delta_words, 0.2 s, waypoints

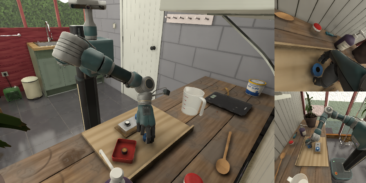R 64 466 501, -1 100 1, 9 1 -100, 54, tips 15 12 124, 23 81 125, 6 81 125, -10 40 66, -22 39 60. Base. Camera 507, 2 45 89, 100 -3 0

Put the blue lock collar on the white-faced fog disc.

R right 1 down 10 tipaway 0 close 9t500505500i500495500m500495500r500500498l501500500 B499500500
